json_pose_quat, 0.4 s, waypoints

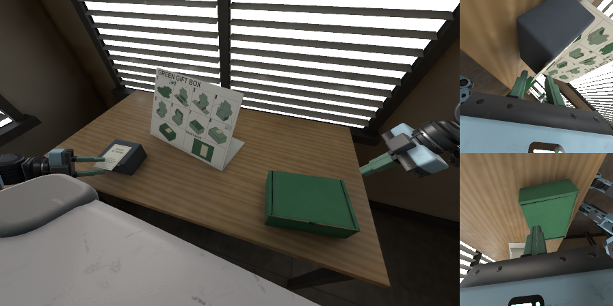R 547 -210 186, -10 41 -91, -97 -26 -2, 0. L 332 581 79, 64 -66 -39, 58 8 81, 36. Base. Head 22 48. Camera 173 29 541, 62 25 -74, 37 -93 0
{"right": {"position": [0.547, -0.210, 0.186], "rotation": [0.137, -0.776, 0.592, 0.166], "gripper": 0.000}, "left": {"position": [0.332, 0.581, 0.079], "rotation": [0.546, 0.673, 0.492, 0.080], "gripper": 0.036}, "base": [0.000, 0.000, 0.000], "head": [0.383, 0.839]}

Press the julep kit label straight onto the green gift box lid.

{"left": {"position": [0.336, 0.581, 0.092], "rotation": [0.546, 0.673, 0.493, 0.080]}}
